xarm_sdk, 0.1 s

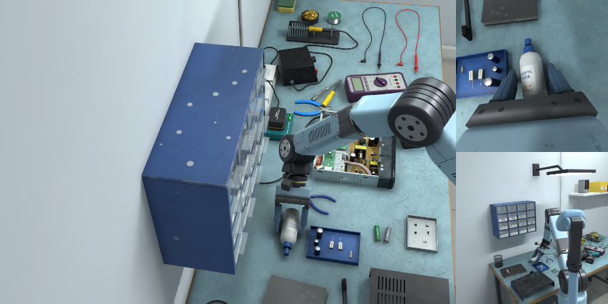R 795 -148 25, -1 70 -72, 100 2 0, 62. Camera 698 792 1369, 18 -65 -73, -98 -21 -6
arm.set_servo_cartesian([795.0, -147.9, 25.1, 179.7, -44.3, 91.7])
arm.set_gripper_position(561)

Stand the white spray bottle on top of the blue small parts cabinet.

arm.set_servo_cartesian([795.5, -147.6, 24.8, 179.6, -42.6, 91.7])
